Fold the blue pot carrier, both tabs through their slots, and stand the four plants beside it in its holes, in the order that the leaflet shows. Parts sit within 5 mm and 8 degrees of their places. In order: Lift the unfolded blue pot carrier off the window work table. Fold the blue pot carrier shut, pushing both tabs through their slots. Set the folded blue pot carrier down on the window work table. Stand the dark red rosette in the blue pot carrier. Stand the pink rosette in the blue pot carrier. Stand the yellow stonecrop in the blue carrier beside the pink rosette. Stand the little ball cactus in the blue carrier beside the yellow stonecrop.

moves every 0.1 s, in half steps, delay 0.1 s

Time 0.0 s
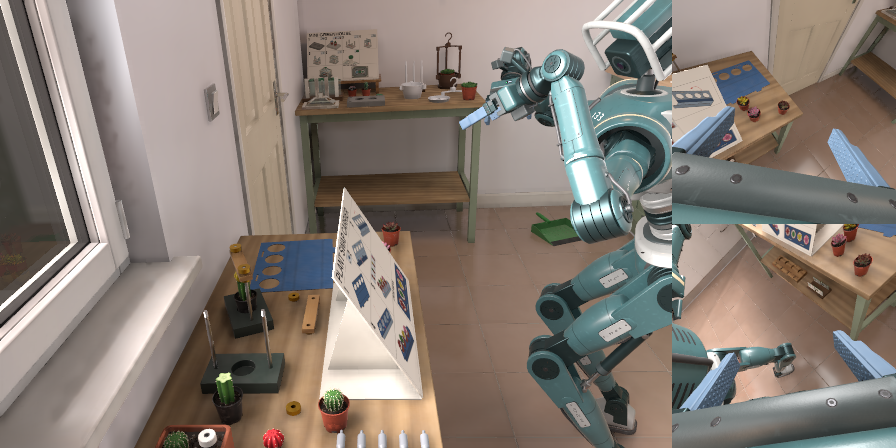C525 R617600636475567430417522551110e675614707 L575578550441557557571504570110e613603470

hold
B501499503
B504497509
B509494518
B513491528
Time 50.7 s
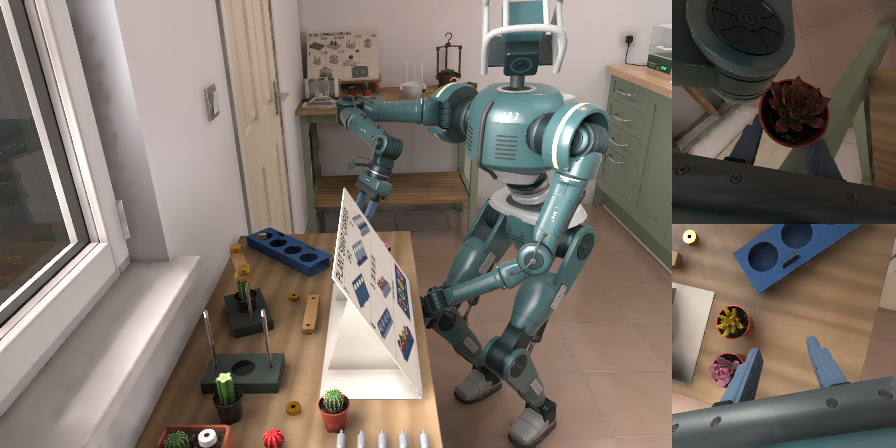C525 R506653589460590482460500592052e504595669 L550751615482569570436546438043e620672559

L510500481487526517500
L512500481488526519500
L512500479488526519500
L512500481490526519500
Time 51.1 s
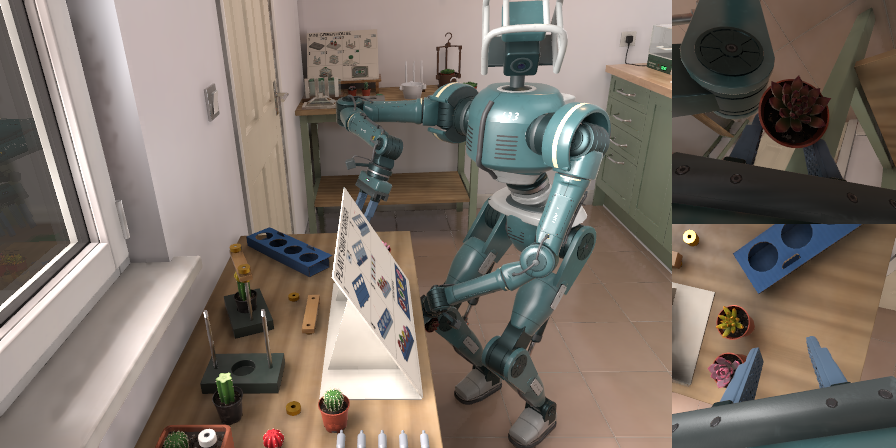C525 R506653589460590482460500592052e504595669 L552751611486574566420531448043e621671554

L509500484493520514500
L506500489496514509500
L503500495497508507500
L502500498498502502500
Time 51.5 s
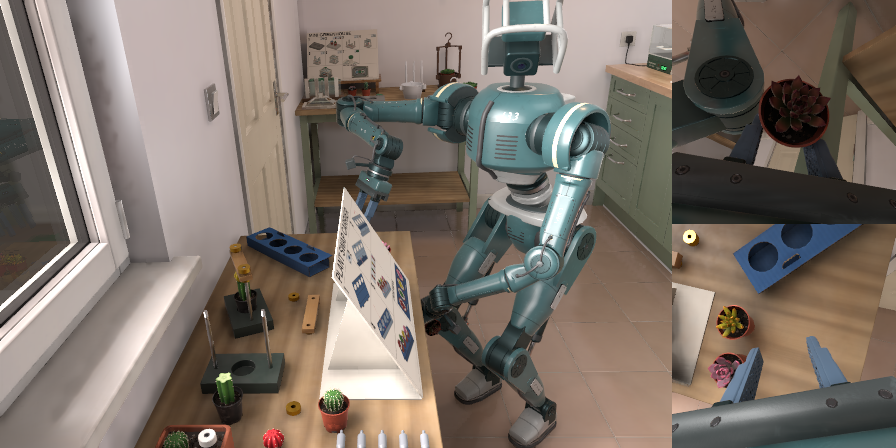C525 R506653589460590482460500592052e504595669 L554751608487576564410518461043e622671550

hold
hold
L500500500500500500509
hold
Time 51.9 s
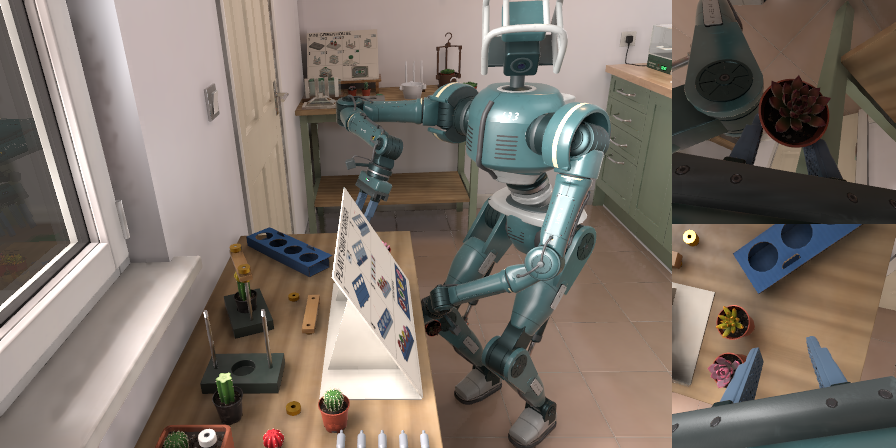C525 R506653589460590482460500592052e504595669 L555751608487576563409517461048e622671550

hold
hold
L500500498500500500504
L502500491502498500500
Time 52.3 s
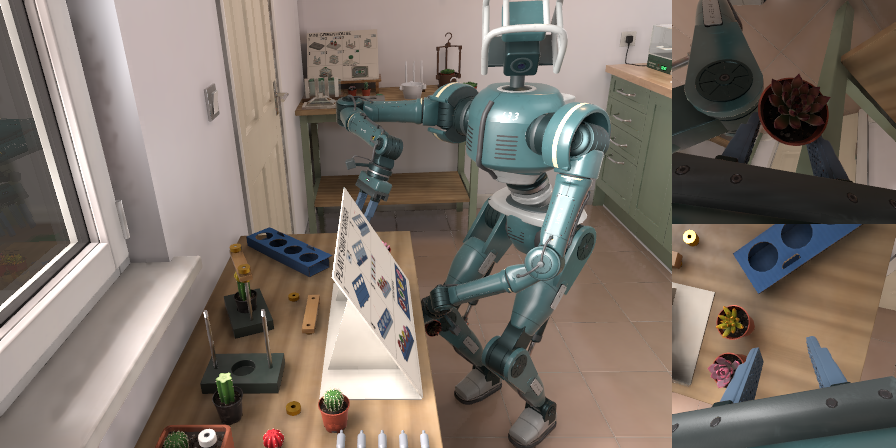C525 R506653589460590482460500592052e504595669 L555751608487576563409517461056e622671550

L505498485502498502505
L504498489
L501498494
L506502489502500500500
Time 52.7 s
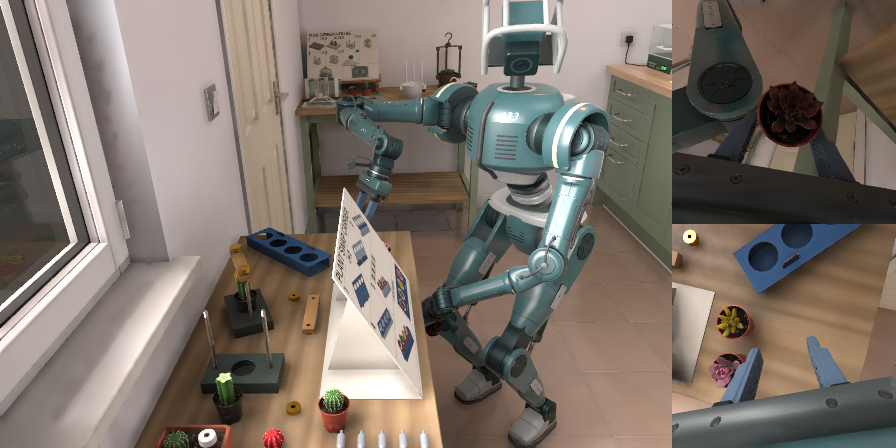C525 R506653589460590482460500592052e504595669 L555751605486576564410517461061e624671549

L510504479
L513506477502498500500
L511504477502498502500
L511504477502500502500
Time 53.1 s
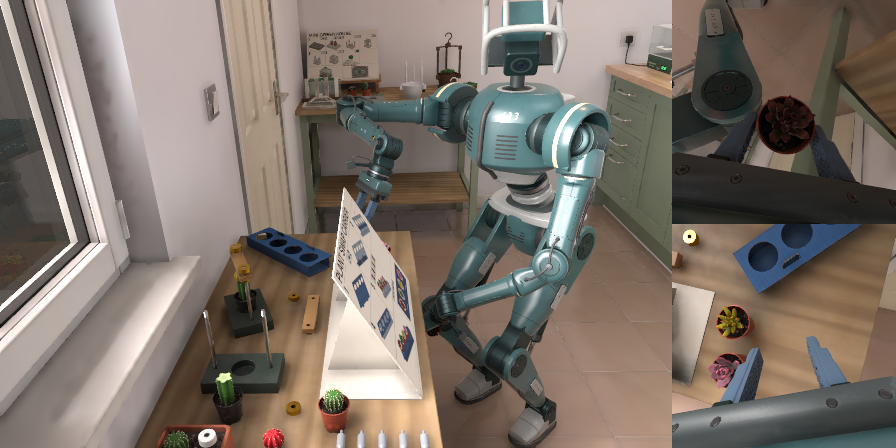C525 R506653589460590482460500592052e504595669 L557752601486575565410517460061e626671547

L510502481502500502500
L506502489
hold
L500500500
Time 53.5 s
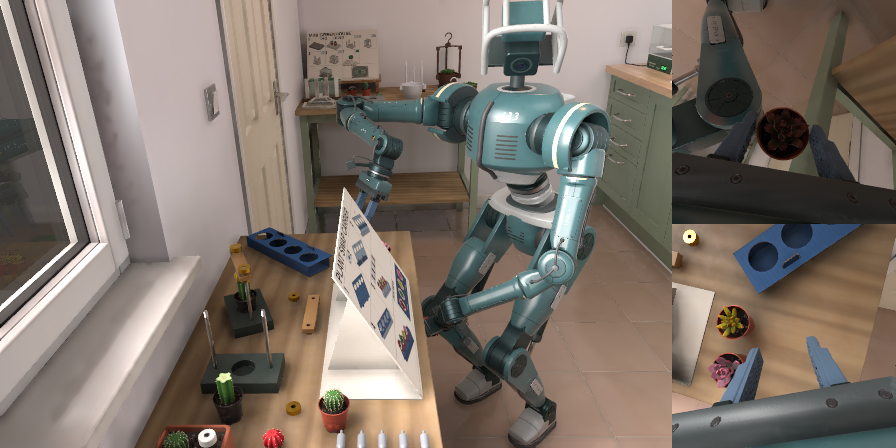C525 R506653589460590482460500592052e504595669 L559752598485574566410517460061e628671545

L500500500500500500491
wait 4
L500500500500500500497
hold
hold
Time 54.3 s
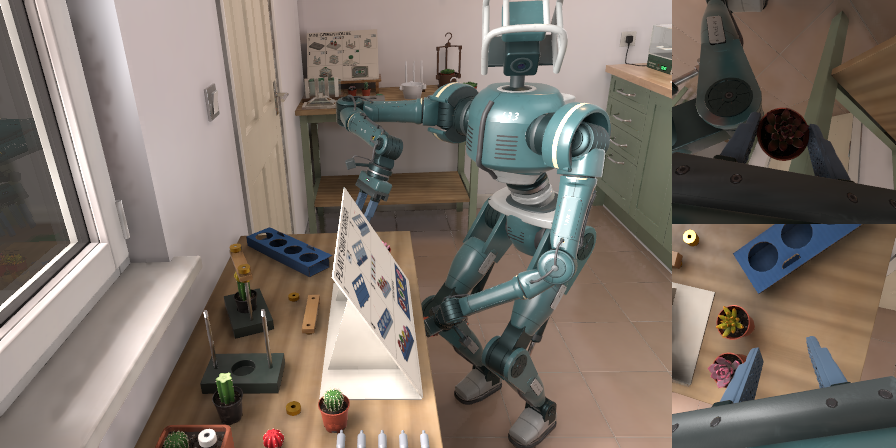C525 R506653589460590482460500592052e504595669 L559752598485574566410517460054e628671545

R495496526500492500523 L501476494
R493490551498484502500 L503450485498502500500
R492486565498480502500 L509438476495508505500
R489484570498478502500 L517436468490514508500
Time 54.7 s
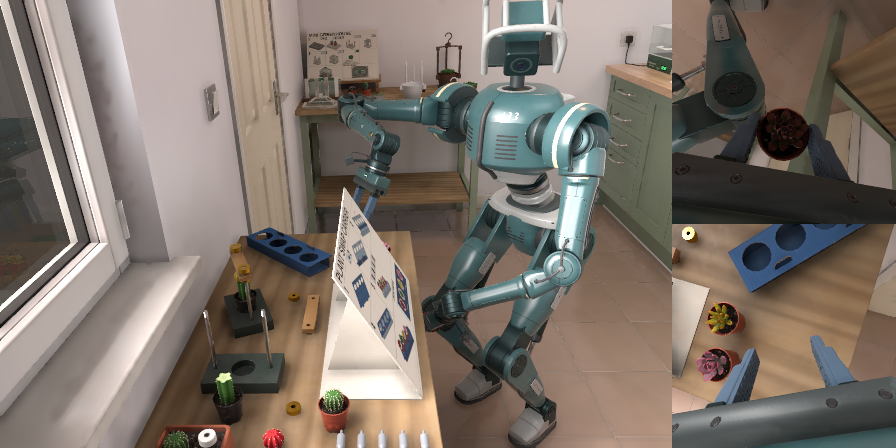C525 R504651598461589478452500587070e506595682 L560743595485575565409515462054e632669538

R490484574499476504500 L527432453479524515500
R491486572499476504500 L532428442472534521500
R491488561498480502500 L535426437470540521500
R492490549498486500500 L535424437468542523500
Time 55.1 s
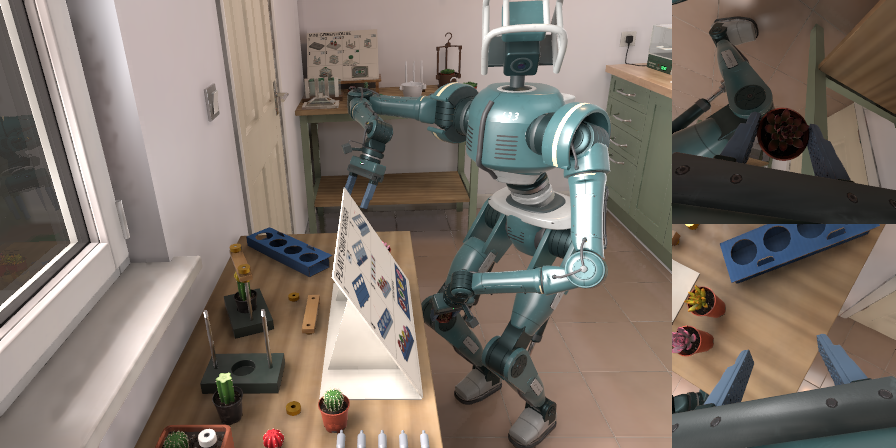C525 R502648614463588470437500578075e516596705 L567728582488585552401496483054e639662523

R496494528498492500500 L530418442466542524500
L520412451466542524500
L503408467468542523500
L489402480466540524500e470464468
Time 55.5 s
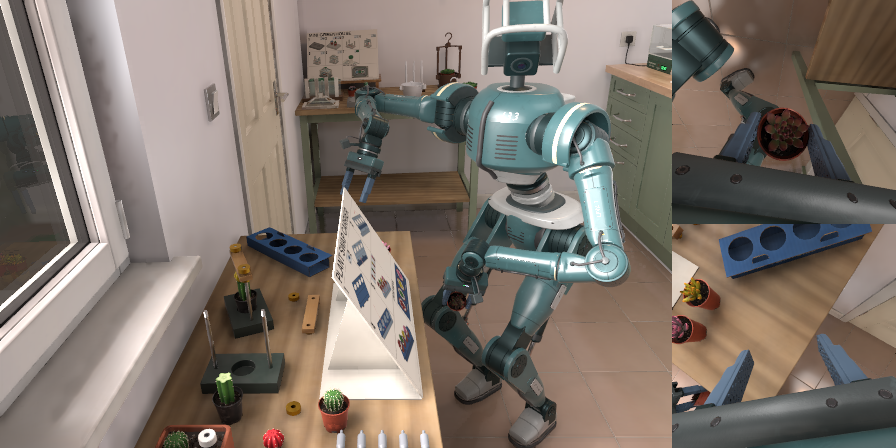C525 R502647617463587468434500575075e519596710 L572709572484593533404478518054e642652511

L481398488466540524500e455466473
L477400491466542522500e449468481
R500500500 L477400491466542522500e445466483
L476398491466542524500
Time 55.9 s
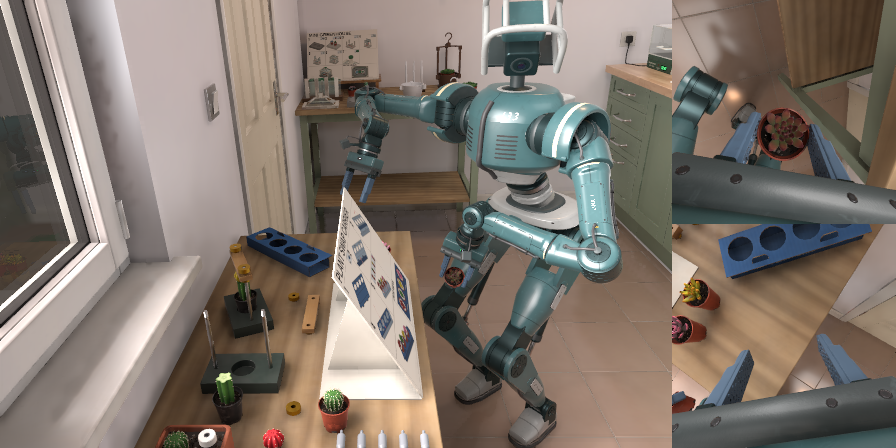C525 R501647617463587468434500576075e519596710 L567686569474596513421471554054e631644506

L474398493468540523500
L468398495468538523500
L451408502472534521500
L431418511475530518500
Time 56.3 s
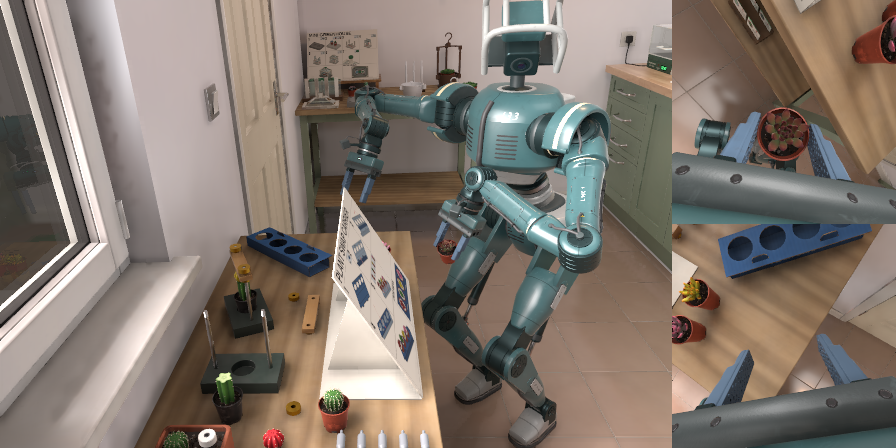C525 R502647617463587468435500576075e519596710 L560664568459591500446476580054e617636505

L418428518479526515500
L411436524482522512500
L409442526484520512500
L409444524484518512500
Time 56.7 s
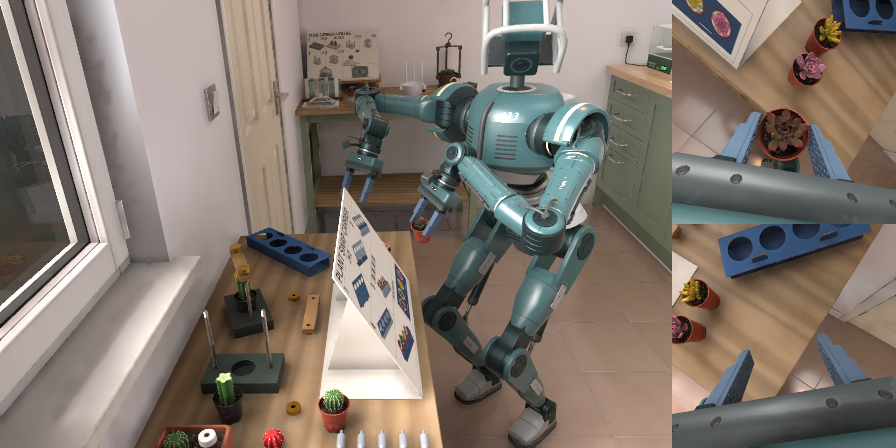C525 R502647617463587468435500576075e519596710 L543651572451587495461483591054e603629509

L407446522484518512500
L404450521486518511500
L399464514488518511500
L395480505490514510500
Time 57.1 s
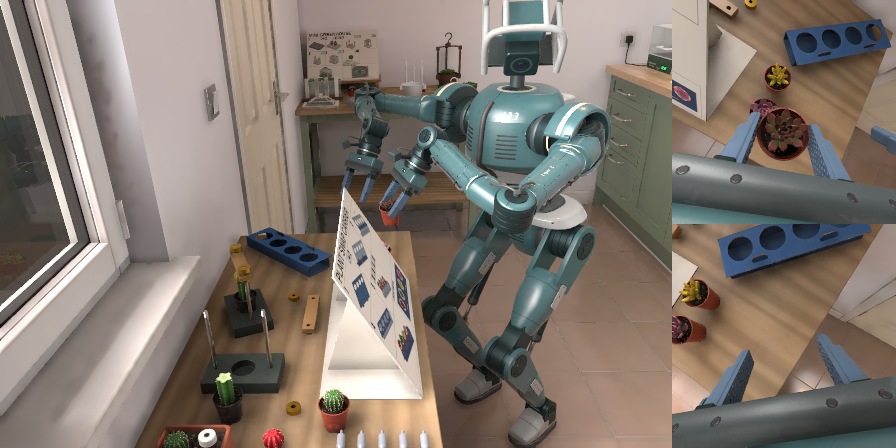C525 R502647617463587468435500576075e519596710 L519640577443582493477493597054e587617519

L392498493492510508500
L393512487493508506500
L396520482495508505500
L397524479495506507500
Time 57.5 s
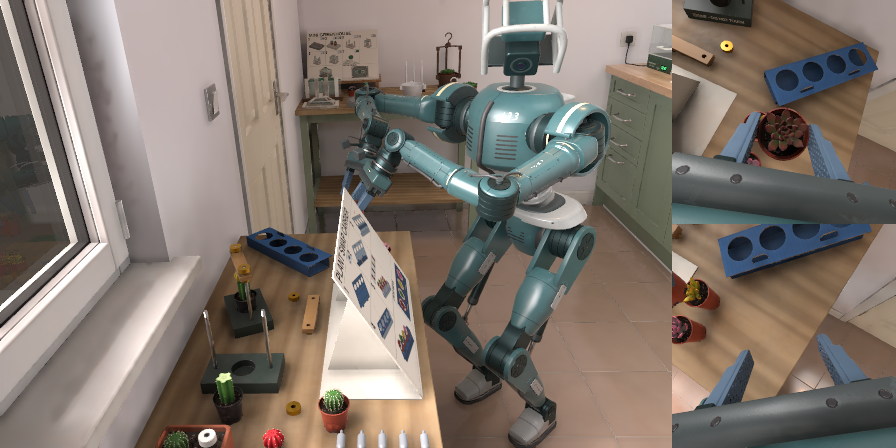C525 R502647617463587468435500576075e519596710 L496641575439579492485498599054e580614526

L404528480495504505500
L410532483497504505500
L421536486
L436542487500502502500
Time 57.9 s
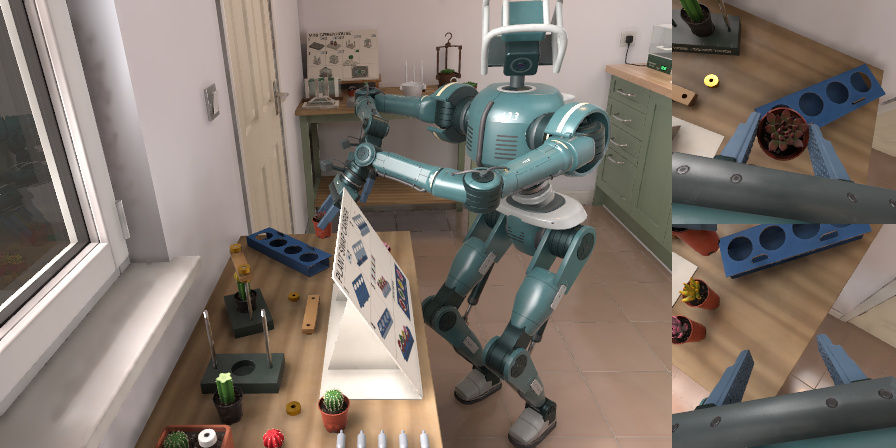C525 R502647617463587468435500576075e519596710 L476647572437577492487500599054e574614537

L451540490
L464534494
L481520496
hold
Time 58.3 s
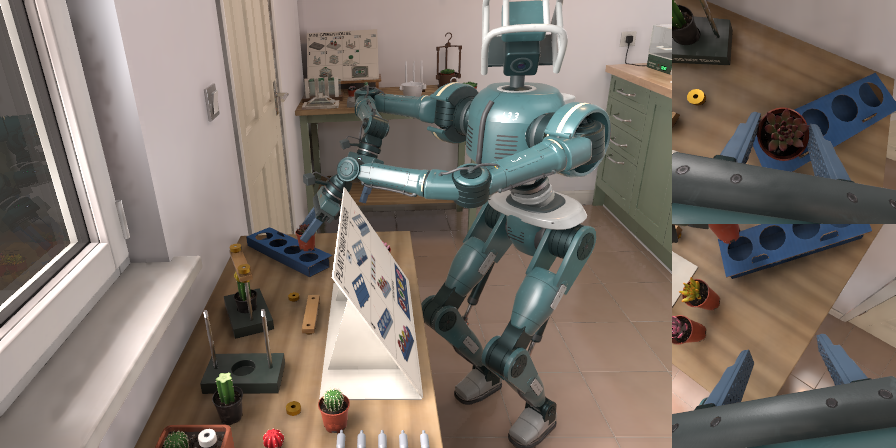C525 R502647617463587468435500576075e519596710 L467653571436577493488500599054e572614545

hold
hold
L505524505499496494500
L508546510500492490500
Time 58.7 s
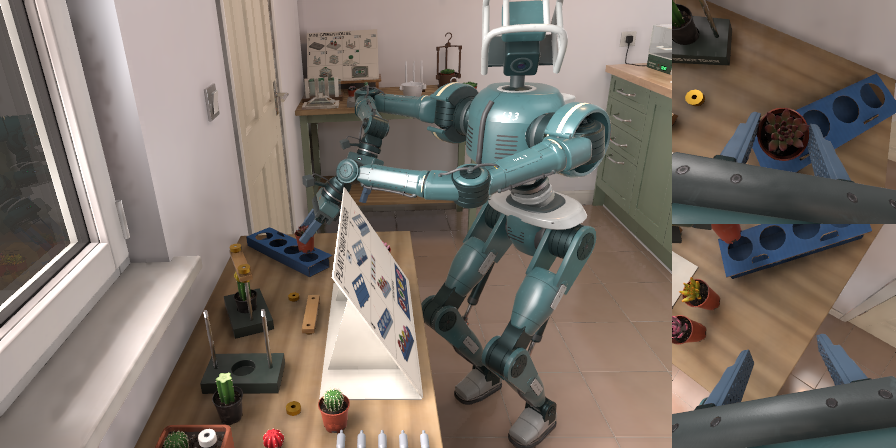C525 R502647617463587468434500576075e519596710 L468655571438578492487500599054e571615546

L506554509
L504552501502498498500
L502540500
L500528502500500500509
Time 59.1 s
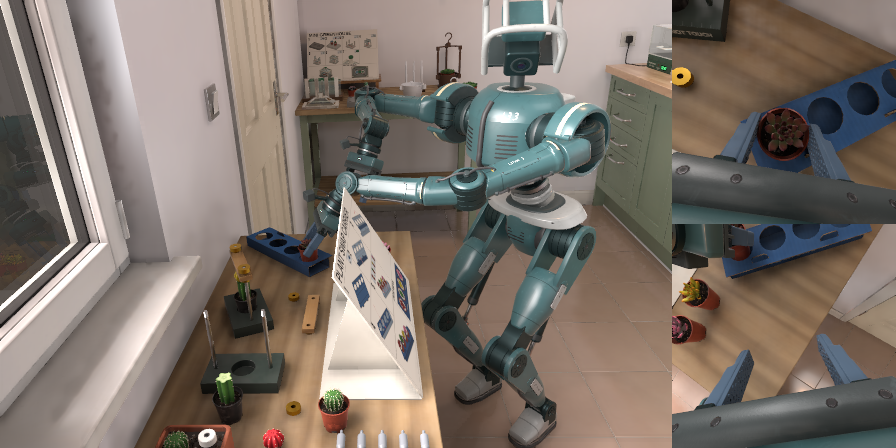C525 R502647617463587468435500576075e519596710 L469666572440580491484500599054e572619549

L500514500
hold
hold
L502496502
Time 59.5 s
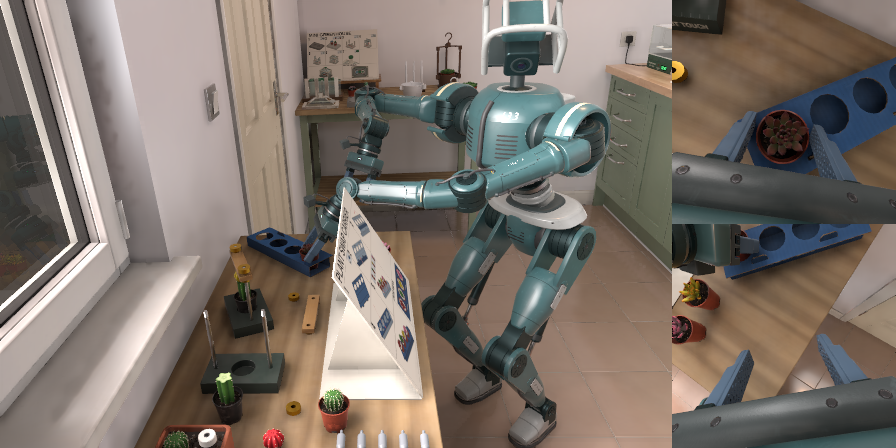C525 R502647617463587468434500576075e519596710 L469668572440580491485500599063e572620550

L513478501
L523454503
L529430504
L532416505500500498512
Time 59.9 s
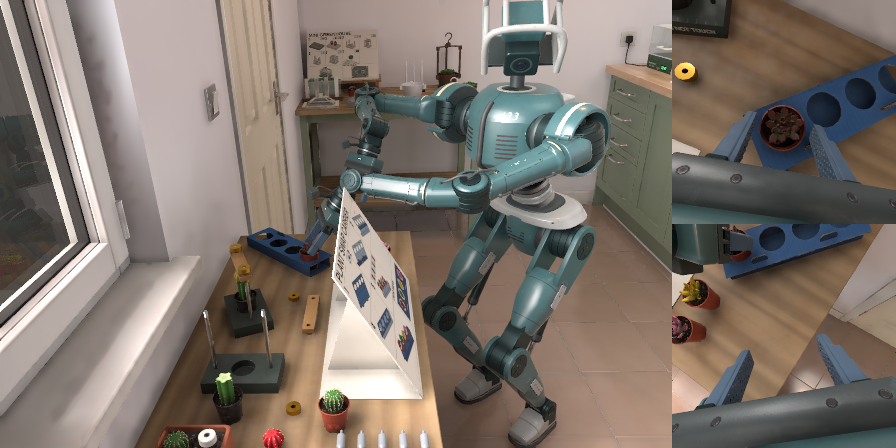C525 R502647617463587468434500576075e519596710 L473659572440579491485500599063e573617543

L538424504502500498500
L545442500
L564460492501502496500
L583470488503502495500
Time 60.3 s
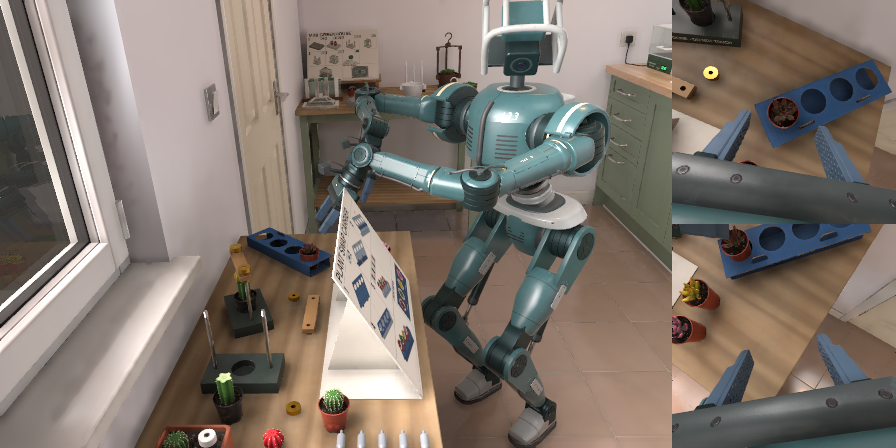C525 R502647617463587468434500576075e519596710 L482646573441580491485500599075e575613536

L593472484503502495500
L596472481501504494500
L595472475501506494500
R501500496 L589470468501506494500
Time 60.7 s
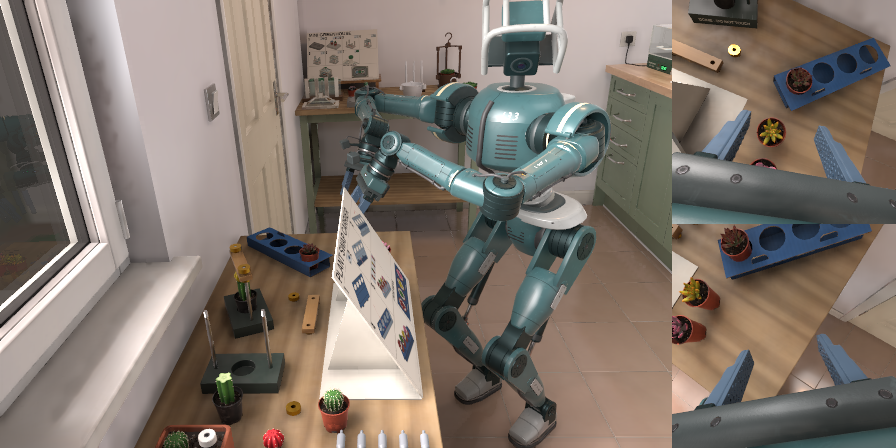C525 R502647617463587468434501576075e519596710 L505639568444582494488499599075e586613518

R512504473502498500500 L588468460499506494500
R525510447502494500500 L584468453497506497500
R537514424500492500500 L577472442497506497500
R544514411498492500500e451492398 L571474433497508495500
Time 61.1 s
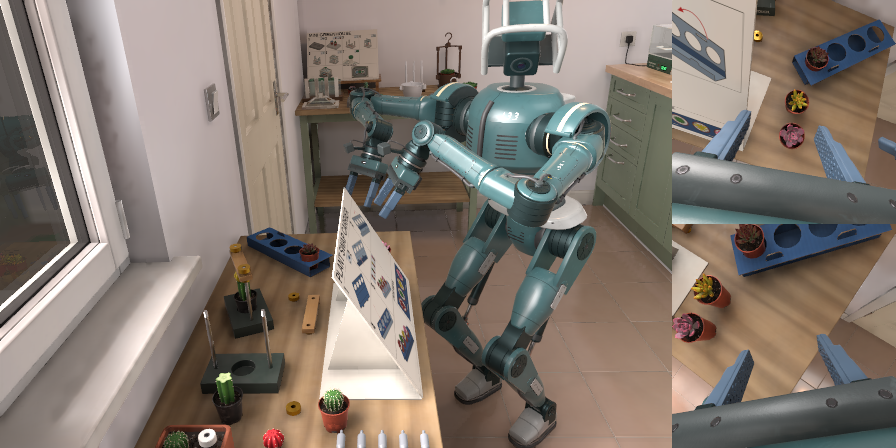C525 R505649609465588467432500574075e515596703 L522633559445583495492501600075e595611508

R549516403500492500500 L568476428497508497500
R548516403500492500500 L565478424497508497500
R547516404500492500500 L565482424499506496500
R543516409500492500500 L566482426499506496500
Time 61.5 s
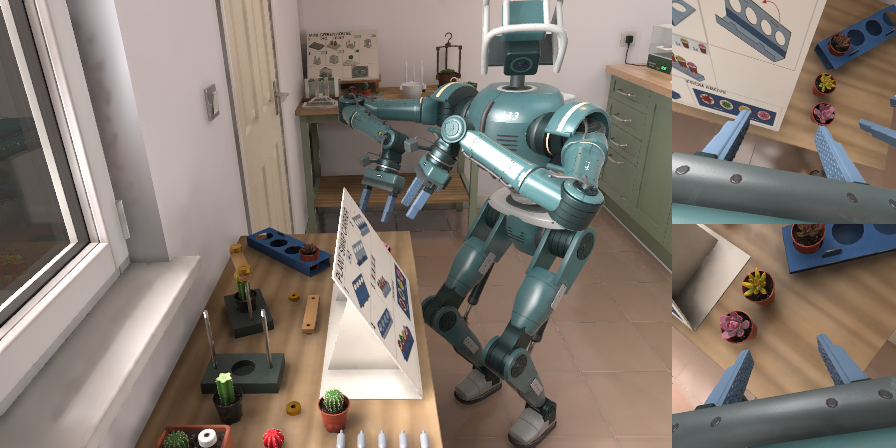C525 R517653585467588465428500569075e504596672 L539627541447585496498503600075e618609495

R539512424498492500500 L570480427501506496500
R527508447498494500500 L574480435503504497500
R514504472 L575478441503504497500
L572478447503504497500
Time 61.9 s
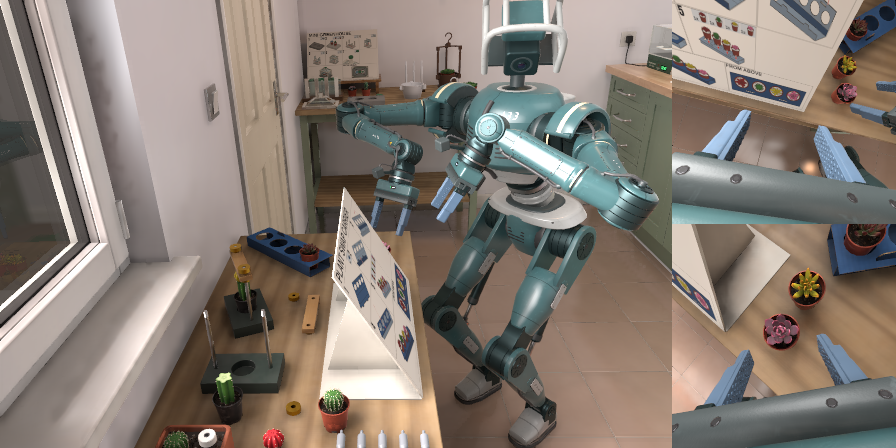C525 R524655573468588464425500566075e504598657 L555623526449586500502502600075e641606490

L557482461
L538488475502500498500
L516494488
hold
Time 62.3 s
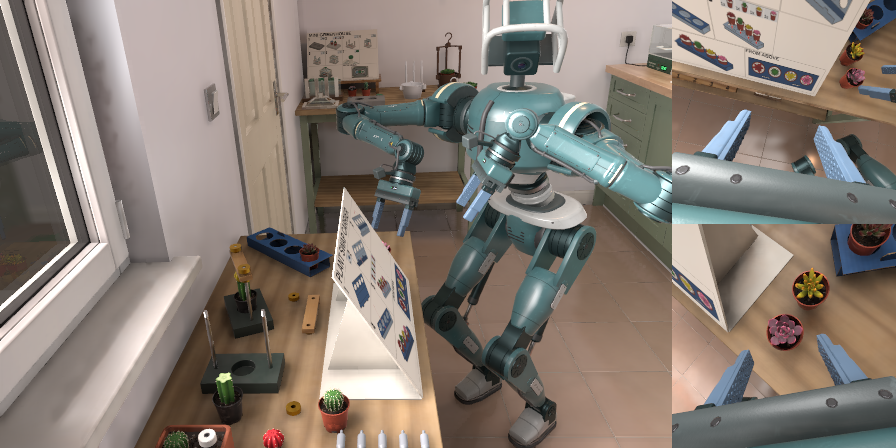C525 R524655573468588464425500566075e504598657 L564620520450587501503500600075e653604491

L500500500
hold
R498504498
R492518492
R484536483
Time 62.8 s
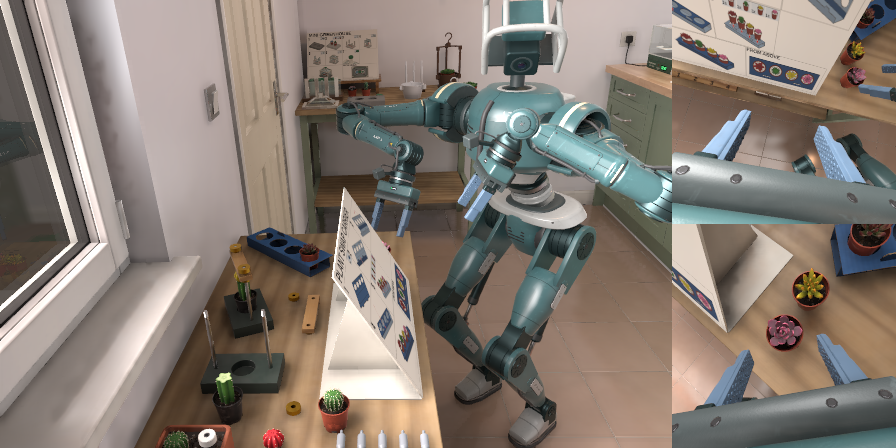C525 R523657572468588464425500566075e504599657 L564620520450587501503500600075e653604491

R481546478
R481548478
R486542483
R491530488
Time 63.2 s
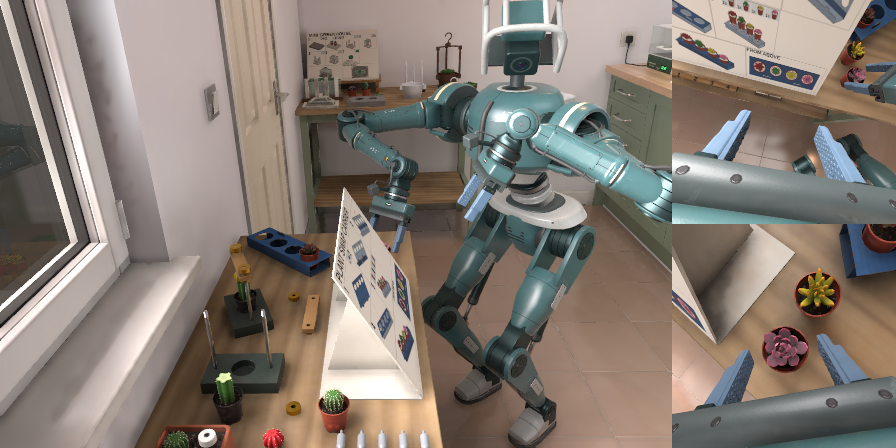C525 R519666567468588464425500566075e504604654 L564620520450587501503500600075e653604491

R494516493
R498504498
hold
R500498500500500500477
hold
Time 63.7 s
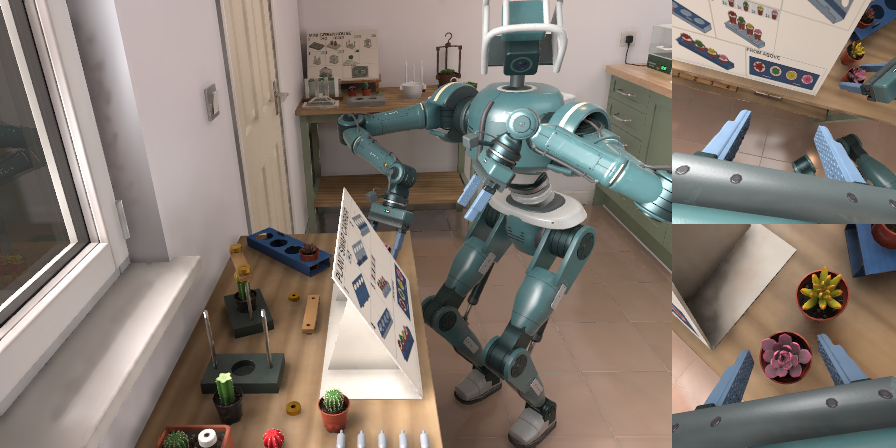C525 R518669567468588464425500566075e505605653 L564620520450587501503500600075e653604491

R500500500
hold
hold
hold
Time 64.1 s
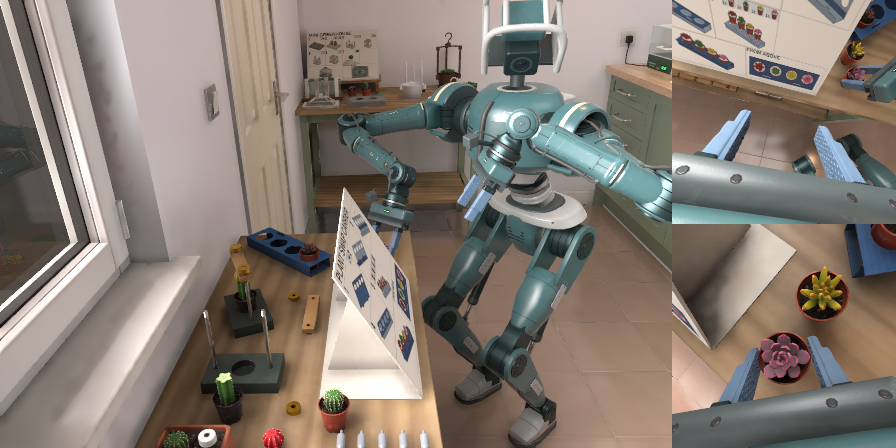C525 R518668566468588464425500566054e505605653 L564620520450587501503500600075e653604491

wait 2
R500474500e498478500
R498446500 Le504496499
R497432505
R493434514
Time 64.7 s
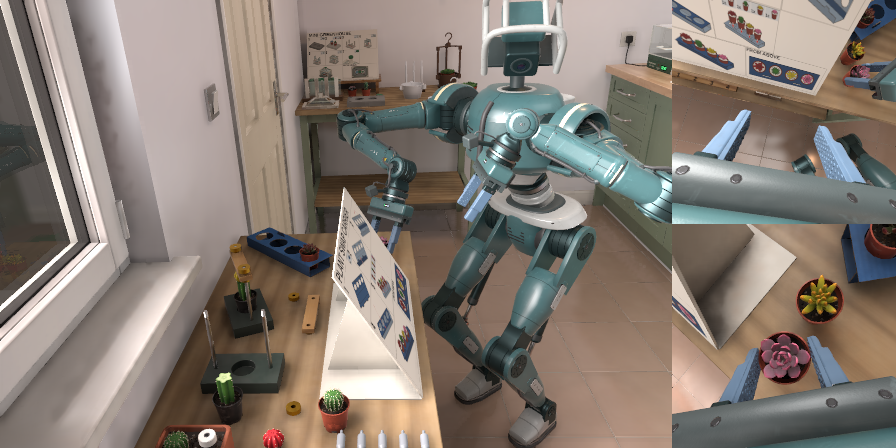C525 R518661567468588463425500566054e504599655 L564620520450587501503500600075e653604490

R484450528500504500500
R469472544500506500500
R446484553500508500500
R425488557500510500500
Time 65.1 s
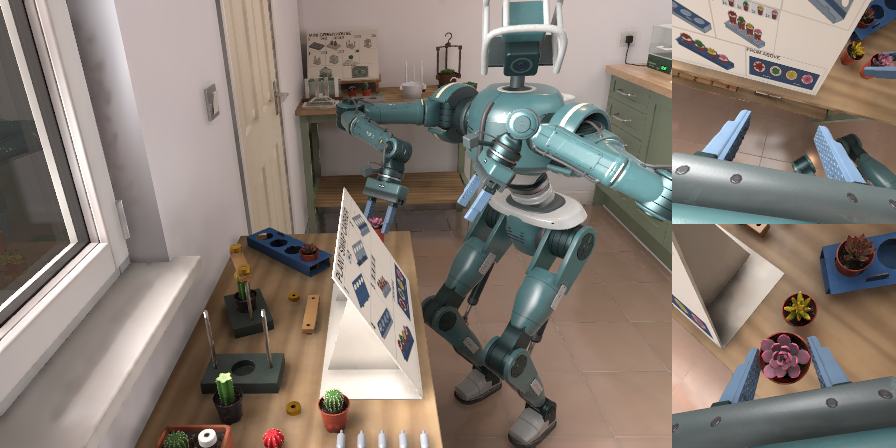C525 R514652573467588464426500567054e504595662 L564620520450587501503500600075e653604490

R409490553502512500500
R403492544502510500500
R399494534500510500500
R398496530500510500500
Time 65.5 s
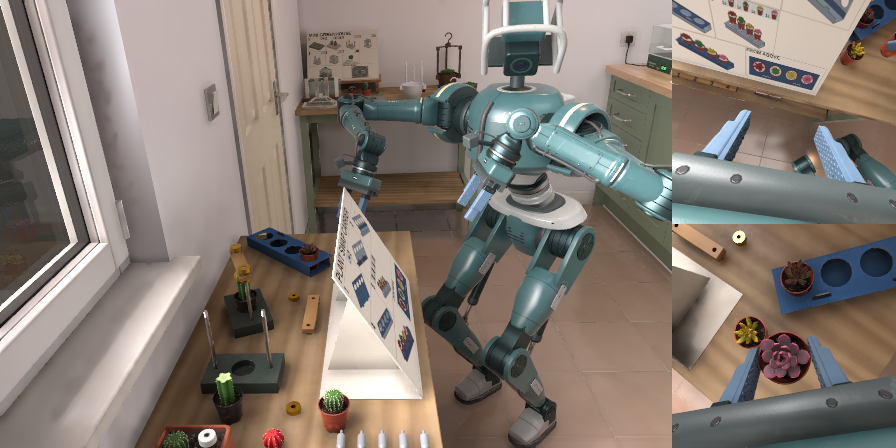C525 R492649585465588468432500574054e505595678 L564620520450587501503500600075e653604490

R396500529500508502500
R397504527500508502500
R400506528500508500500e500502502
R401508532500508500500
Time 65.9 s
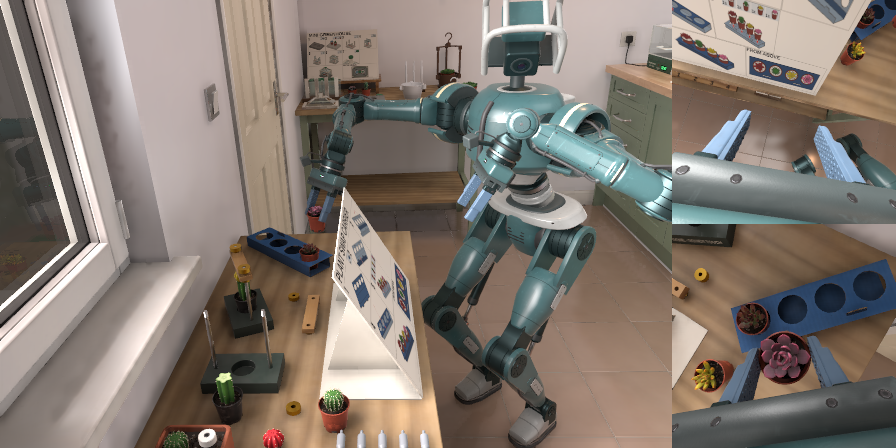C525 R472649591463588470437500578054e506596681 L564620520450587501503500600075e653604490

R401510536500508502500
R402512540500508502500
R405510543500508500500
R411510544500508500500
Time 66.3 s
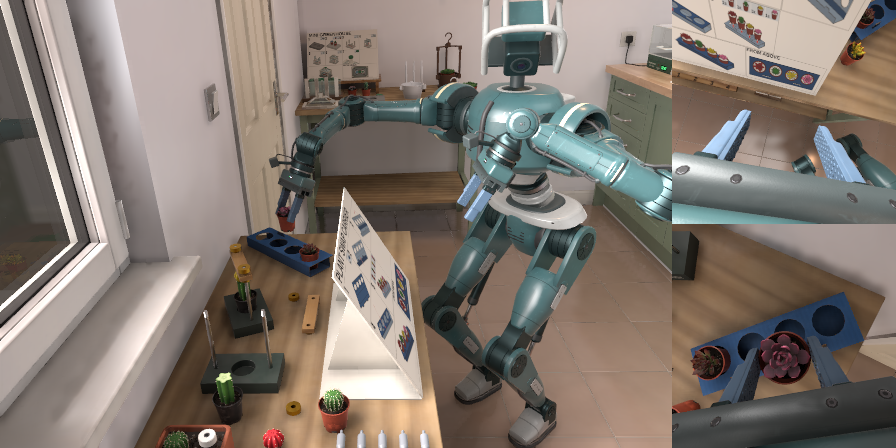C525 R450652599461588472442500581054e506598681 L564620520450587501503500600075e653604490

R432508535500508502500e495502487
R454506524e498498490
R478500511
R493500504
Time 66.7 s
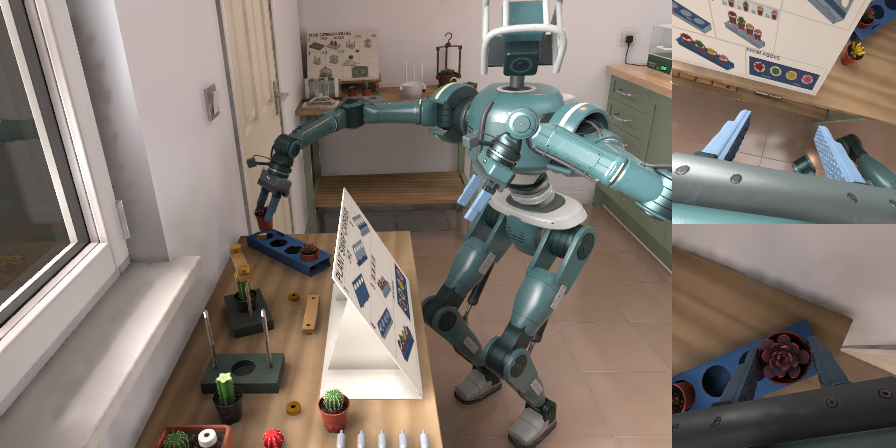C525 R434653607459588474446500584054e505599678 L564620520450587501503500600075e653604490

hold
hold
R502522498
R501544496
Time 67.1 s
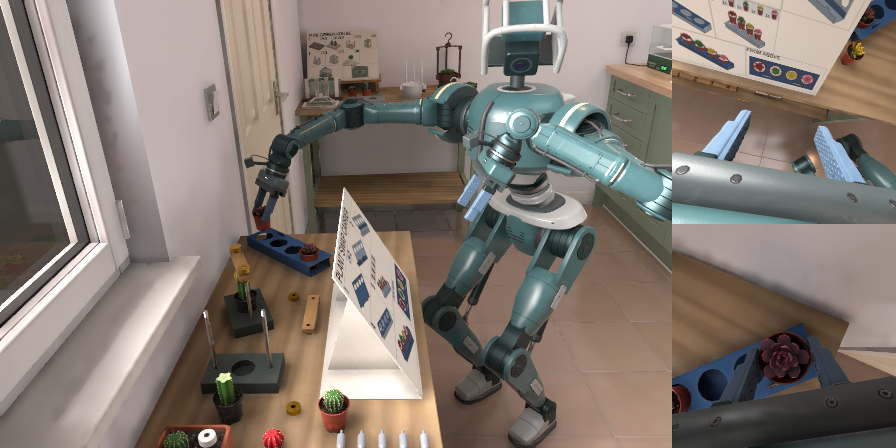C525 R433653607459588474446500584054e505599678 L564620520450587501503500600075e653604490

R500552498
R500548498
R502538500
R502526500500500500509
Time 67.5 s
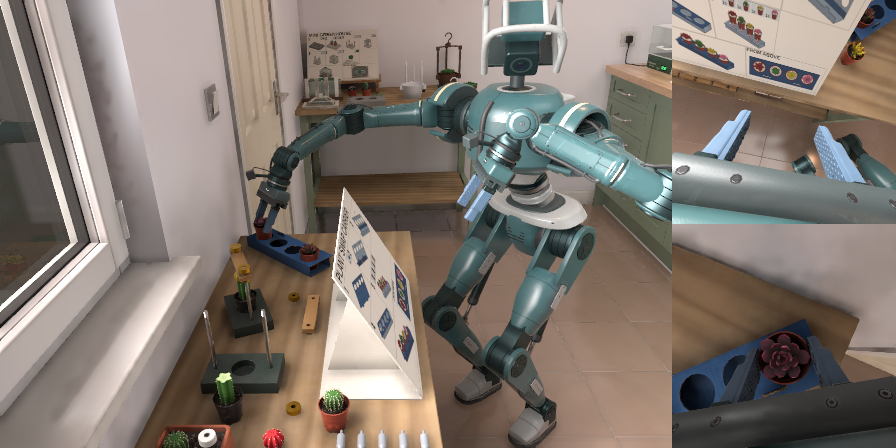C525 R433665606459588474446500584054e505604676 L564620520450587501503500600075e653604490

R500512500
hold
hold
R502496502
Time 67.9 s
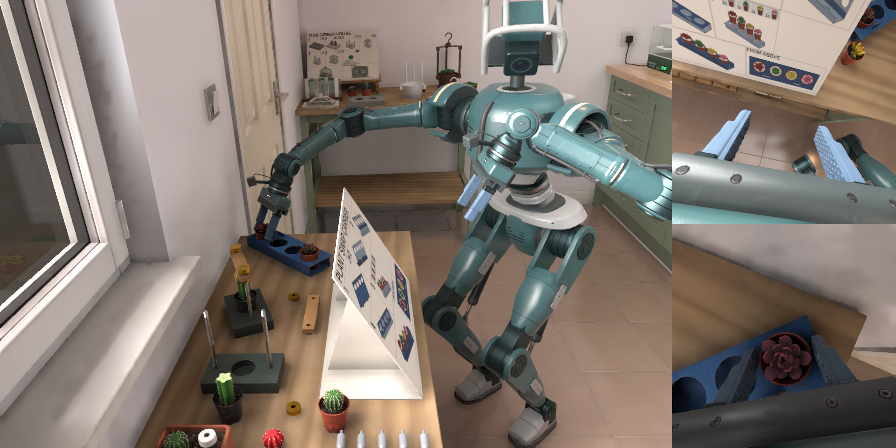C525 R433667606459588474446500584063e505605676 L564620520450587501503500600075e653604490

R510476506
R517450511
R519428512
R521418512500500498512e506460529 Le500498500
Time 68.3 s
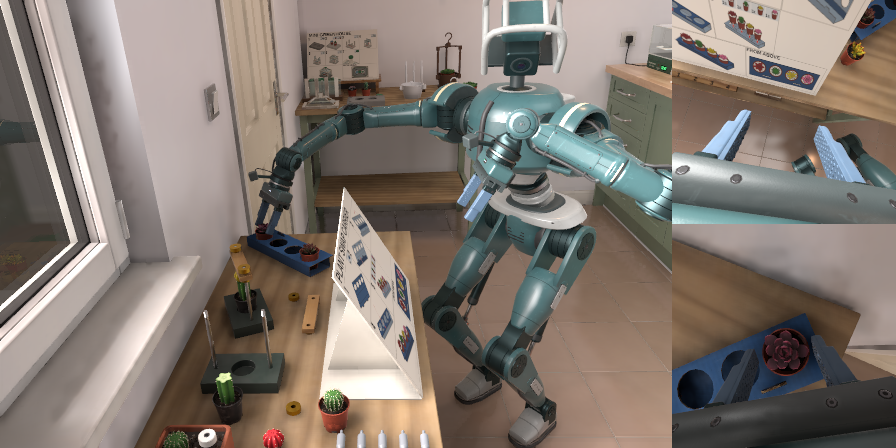C525 R436660608459587474446500584063e506601681 L564620520450587501503500600075e653604490

R526432505
R533456493500498500500
R548486475500494500500
R563504462500490498500
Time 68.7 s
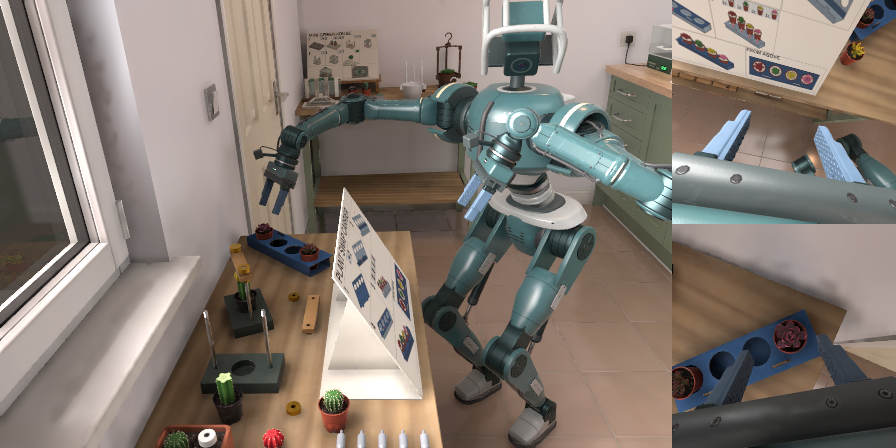C525 R443647608460587473445500583075e507596685 L564620520450587501503500600075e653603490

R578512454499486496500
R587510450497484495500
R591502449494480493500
R595496448494476493500e499494496
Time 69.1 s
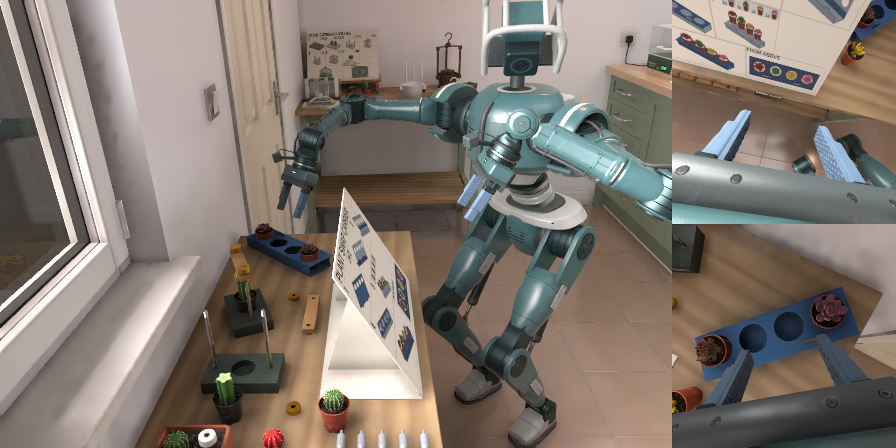C525 R458649599464588469437502578075e507597685 L564620520450587501503500600075e653603490

R595496448492472493500e499494496
R596498450492468493500
R593508449493468497500
R590518445496468501500
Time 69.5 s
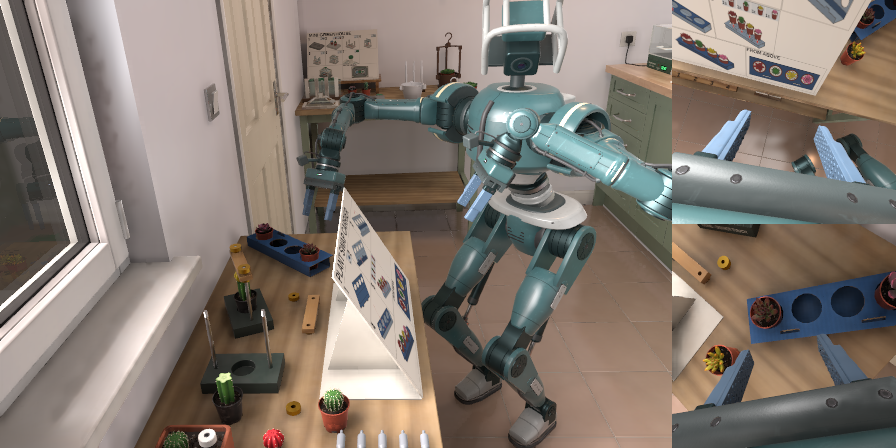C525 R479648587476588458423509563075e507596684 L564620520450587501503500600075e653603490

R584524443499470506500
R576522445503476512500
R558516455505484511500e492496446
R540512469504490509500
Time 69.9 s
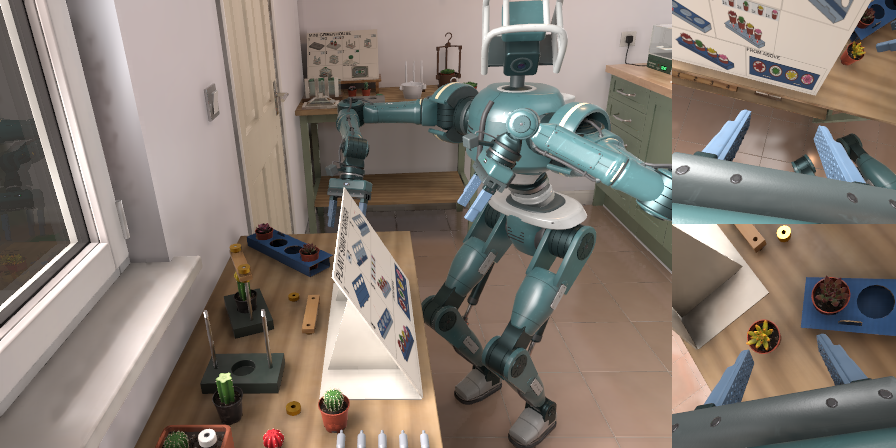C525 R497653575481586453411505545075e505599676 L564620520450587501503500600075e653603490

R519504484501494506500
hold
hold
R500500500
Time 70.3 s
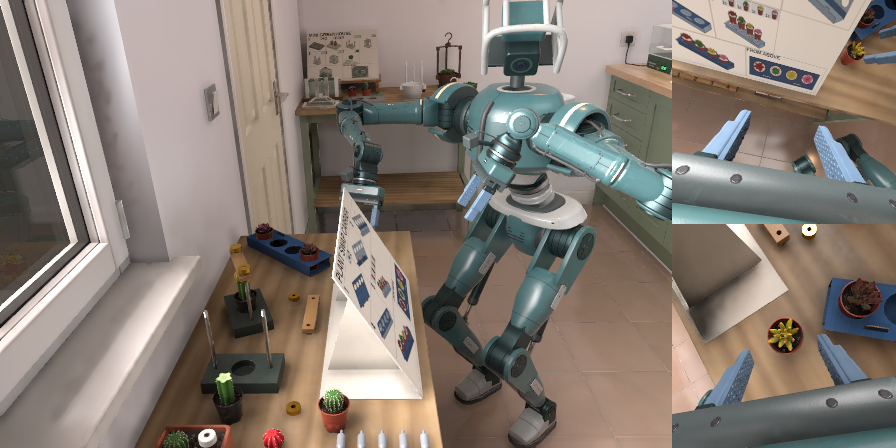C525 R503654571479586454408500540075e504598670 L564620520450587501503500600075e653603490

hold
R497510497
R494530489
R492546481
R491552475
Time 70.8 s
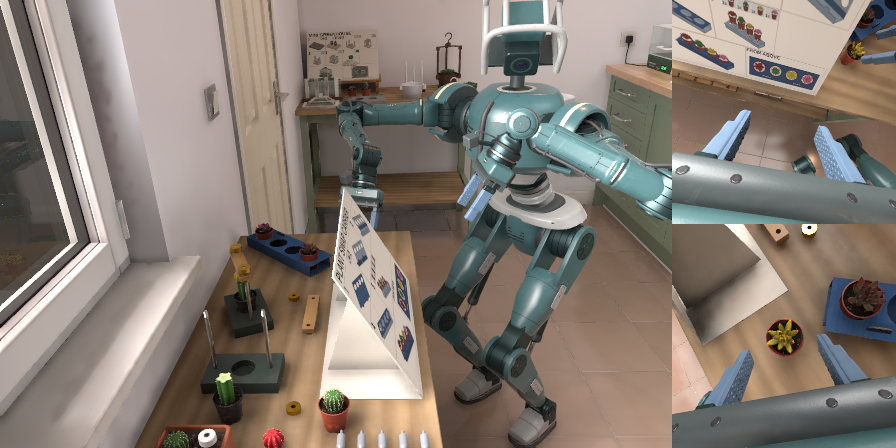C525 R502657570480586454408500540075e504599669 L564620520450587501503500600075e653603490

R491546475
R492536481
R495522489
hold
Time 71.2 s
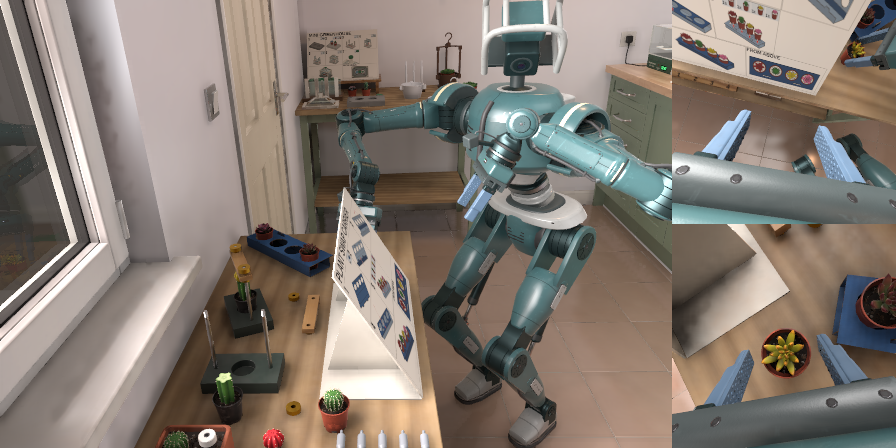C525 R500668564480586454408500540075e504605663 L564620520450587501503500600075e653603490

hold
R500500500500500500477
hold
hold
